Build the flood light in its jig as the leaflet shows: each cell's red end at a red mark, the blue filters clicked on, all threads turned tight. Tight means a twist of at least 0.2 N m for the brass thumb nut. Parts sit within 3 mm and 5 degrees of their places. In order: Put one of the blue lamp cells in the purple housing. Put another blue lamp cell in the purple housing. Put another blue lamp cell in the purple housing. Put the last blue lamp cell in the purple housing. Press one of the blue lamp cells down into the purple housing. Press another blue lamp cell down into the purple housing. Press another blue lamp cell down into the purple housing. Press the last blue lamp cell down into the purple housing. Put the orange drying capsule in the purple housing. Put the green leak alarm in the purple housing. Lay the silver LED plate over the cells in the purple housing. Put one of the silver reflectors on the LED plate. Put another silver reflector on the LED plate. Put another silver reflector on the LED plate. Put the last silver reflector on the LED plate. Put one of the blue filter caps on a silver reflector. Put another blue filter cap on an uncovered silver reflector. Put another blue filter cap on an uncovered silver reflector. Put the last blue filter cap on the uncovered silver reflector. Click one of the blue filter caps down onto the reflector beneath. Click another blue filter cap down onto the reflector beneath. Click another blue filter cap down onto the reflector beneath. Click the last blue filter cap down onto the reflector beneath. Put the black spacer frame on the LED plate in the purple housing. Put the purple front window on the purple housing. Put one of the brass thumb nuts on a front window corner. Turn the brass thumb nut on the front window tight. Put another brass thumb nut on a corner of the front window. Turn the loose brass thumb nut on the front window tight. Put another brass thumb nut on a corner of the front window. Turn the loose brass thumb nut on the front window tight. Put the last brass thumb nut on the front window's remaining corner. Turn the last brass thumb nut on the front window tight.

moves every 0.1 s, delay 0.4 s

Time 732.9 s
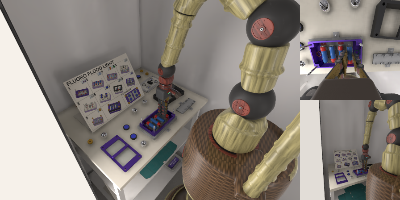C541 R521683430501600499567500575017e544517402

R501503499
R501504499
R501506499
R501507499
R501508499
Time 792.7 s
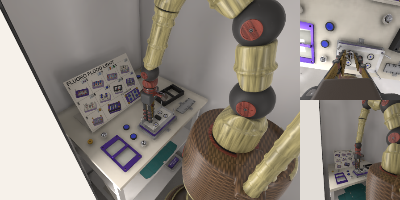C541 R502679417501600499549501587027e531512395

hold
hold
R501498500500500500510
R501498500500500500508
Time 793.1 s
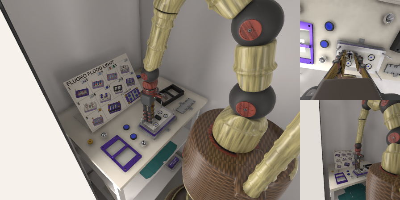C541 R502680417501600499549500587027e530513396

hold
R501498499
R501497499
R501495500
R501488500
R500480498500500500512
R498473490
R495472479
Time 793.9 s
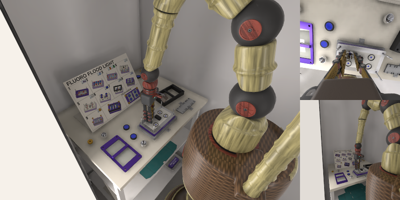C541 R502680417501600499549500587027e530513395

R491485463500498500500
R487502452
R486514450500498500500
R486517454499498500500
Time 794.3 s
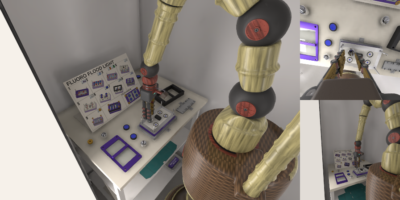C541 R501671414500600499549500587038e534508391

R490518463499498500500
R494518472
R498518483499499501500
R500517492
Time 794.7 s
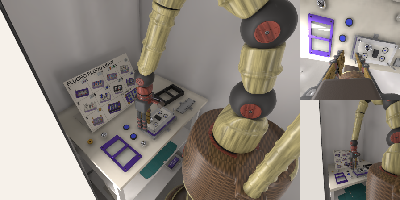C541 R496672398501600500547499588040e532506380

R501513498
R500509500
R501505500
hold
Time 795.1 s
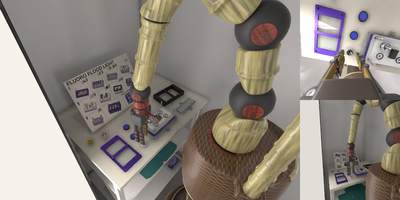C541 R493681385501600500545499589040e523511375

R501500500
R501499500
hold
hold
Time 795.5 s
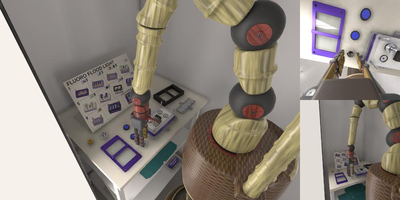C541 R493685384501600500545500589040e519515376

hold
hold
R502499502
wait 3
R501498500
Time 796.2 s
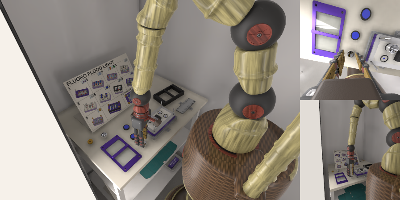C541 R493685384501600500545500589040e519515376

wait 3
R503505501
R504511501
R504511501
R502508501500500500482
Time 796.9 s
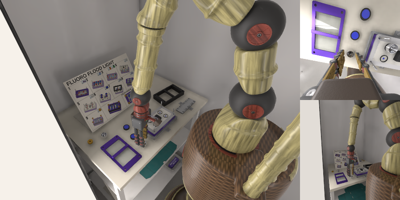C541 R493685385501600500545500589040e519515376

R501504501
R501502500
hold
hold
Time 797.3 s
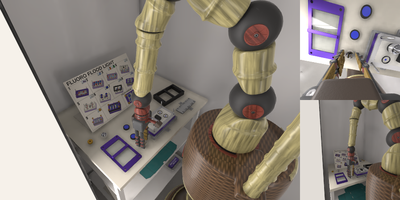C541 R494688385501600500545500589040e517518377

hold
hold
hold
hold
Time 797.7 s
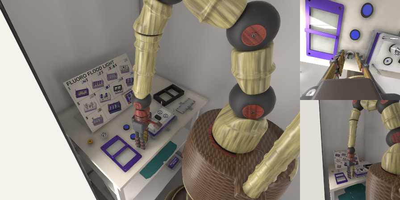C541 R493690385501600500545500589037e515520378

hold
R502489501500500500490
R503477503500501500500
R507465509500505500500
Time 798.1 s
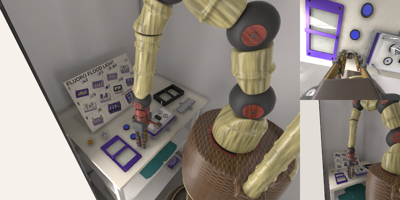C541 R493690385501600500545500589028e515519378

R512458516500508500500
R516454525500513500500
R521457532500517499500
R525474539500520499500
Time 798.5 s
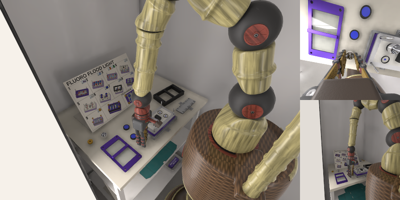C541 R494688385501600500545500589028e519516377

R527493542500522499500
R523511536500519499500
R517520525501513499500
R510522512501507499500
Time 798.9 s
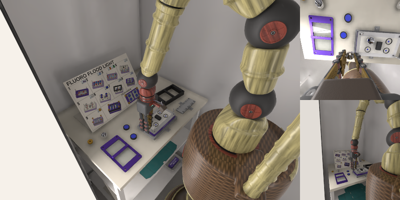C541 R500668394500600499561501580027e537503378

R504518504
R502514499
R502509499
R501505500
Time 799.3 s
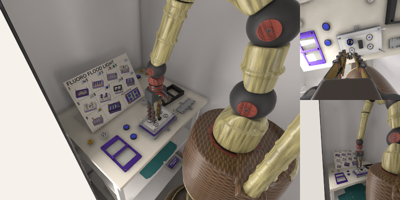C541 R509671409501600498579501561027e539505387

R501502500
hold
hold
hold
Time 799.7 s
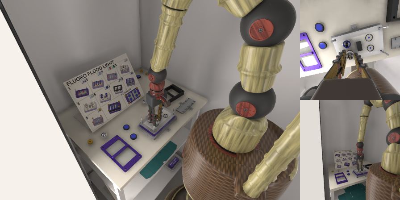C541 R510677410501600499580500559027e535509391

hold
hold
R500499499
hold
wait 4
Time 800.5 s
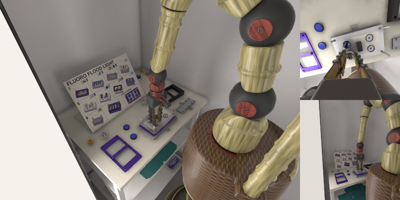C541 R509678410501600499580500559027e535510391

hold
R502500499
R502501499
R502502500
R501502500
R501502500
R501502500
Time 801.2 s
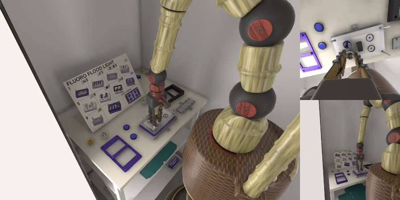C541 R510678410501600499580500559027e534510392

hold
hold
R500499500501500500510
R500498500501500500508
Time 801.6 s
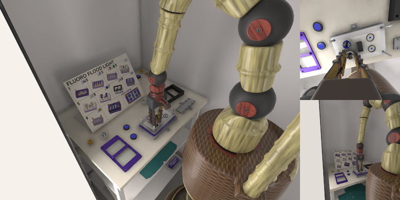C541 R510680410501600499580500559027e534511392

hold
hold
R502498500
R502495500
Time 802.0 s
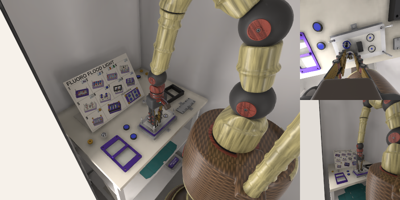C541 R510680410501600500580499559027e533511392

R501486499
R500477502500500500504
R496474515500498500500
R492477530499497500500
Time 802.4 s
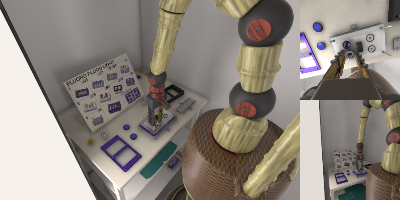C541 R510680410501600500580499559036e533511392

R487488547499495500500
R484500558500494500500
R483509562500493500500
R483510562501493500500
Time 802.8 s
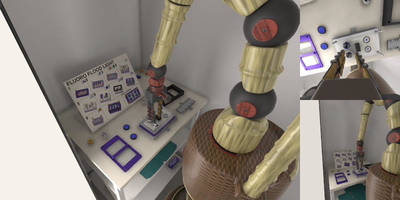C541 R508671414501600500579500561037e539506389

R485511558501493500500
R487512553501494500500
R488513544502495500500
R490513534502496500500
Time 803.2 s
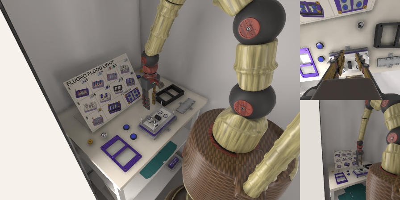C541 R501672438501600498574501568040e537510401

R494513520
R497513510501499501500
R500511502
R500508499
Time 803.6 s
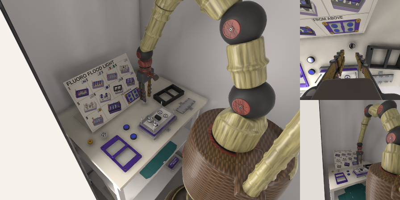C541 R495678460501600498568500574040e532521414

R500504499
R500502499
hold
hold
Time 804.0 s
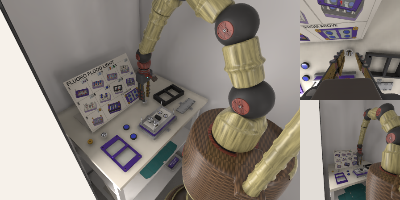C541 R493683464501600499566500575040e530527420

hold
hold
hold
hold
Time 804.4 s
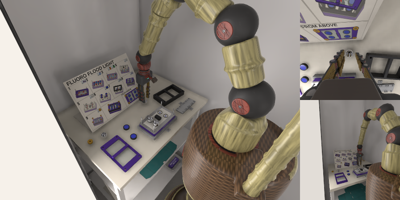C541 R493685464501600499566500575040e529528420

R500498498
hold
R501498498
hold
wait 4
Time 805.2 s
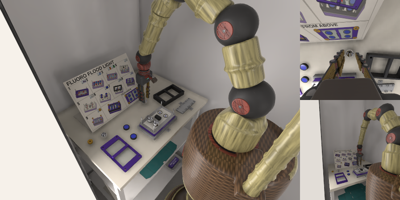C541 R493685464501600499566500575040e529528420

R500501498
R500505498
R500509498
R500510499
R501507499
R501504499501500500482
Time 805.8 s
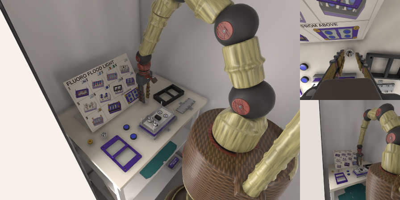C541 R493685464501600499566500575040e529528420

R501502499
hold
hold
hold
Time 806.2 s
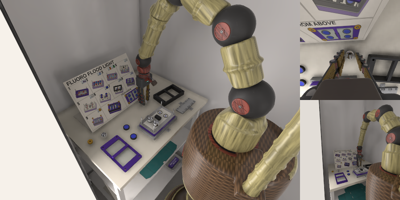C541 R493690464501600499566500575040e528531422

hold
R502489497
R504478493
R511470483500500500490
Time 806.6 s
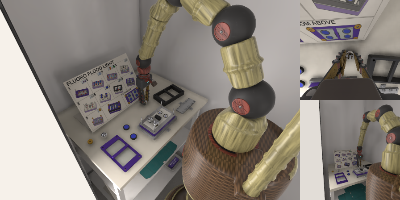C541 R493690464501600500566500575028e527532422

R520468472
R526466464
R529466459
R531472457
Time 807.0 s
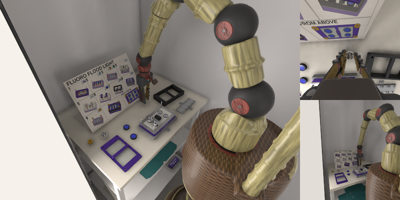C541 R494685462501600500566500575028e529528420

R530481458
R525496465
R519510473
R511518484
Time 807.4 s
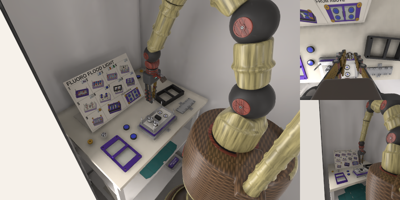C541 R505671447500600501566499575027e538514408

R505518494
R502513498
R502508499
R501503499
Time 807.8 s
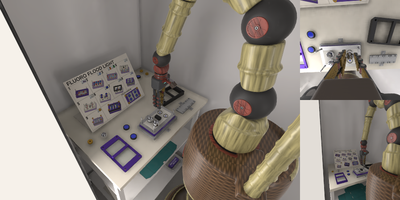C541 R515672433501600500567500575027e544508400

R501501499
hold
hold
hold
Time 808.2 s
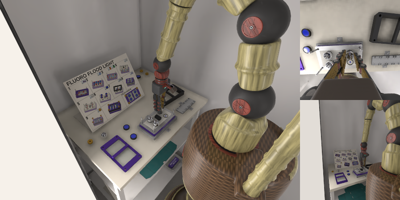C541 R516677433501600500566500575027e541511403

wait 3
R501500499
R500502498
R500503498
R500502499
R501502499
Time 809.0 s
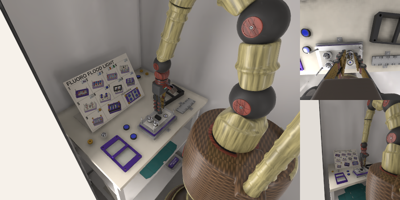C541 R516678433501600500566500575027e541512403

R501501499
R501501499
hold
hold
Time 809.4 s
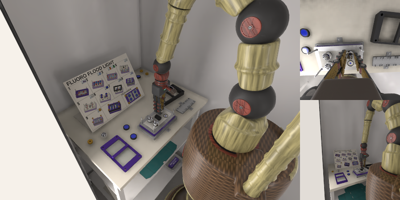C541 R516679433501600500566500575027e540513404

hold
hold
R501499500
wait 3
R501499499500500500510
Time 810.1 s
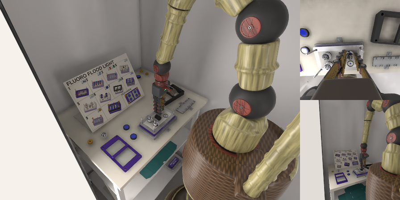C541 R516680433501600500566500575027e540514405

R501498499500500500508
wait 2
R500497499
R500495499
R501487499
R499477498500500500504
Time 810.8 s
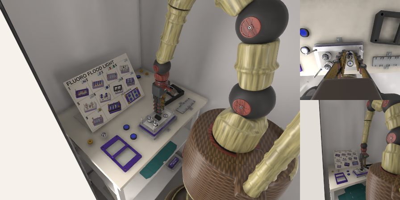C541 R516680433501600500566500575030e540514405

R487471493
R473471486
R457480479
R446489475
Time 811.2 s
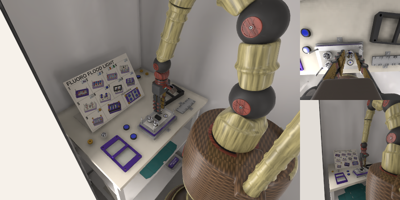C541 R516677433501600500566500575036e541512403

R441496472
R441500471
R443505471
R444509472
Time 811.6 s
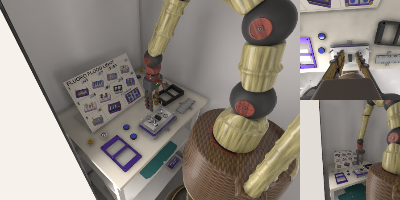C541 R502667426501600500566499575040e540506394

R444512472
R444514473
R446515474499500502500
R450515476
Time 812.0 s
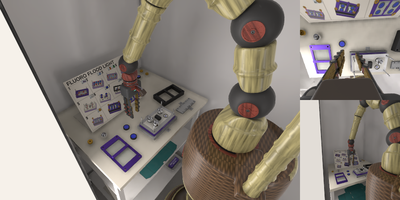C541 R480668416502600501566498575040e527510387

R459514480
R468514485
R480514491
R491515496
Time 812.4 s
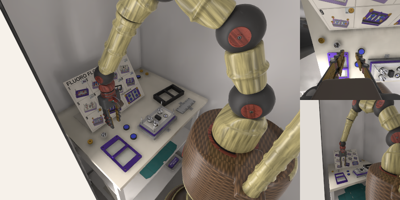C541 R453674403502600500566499575040e512519382

R498512499
R501508501
R501504501
R501502501
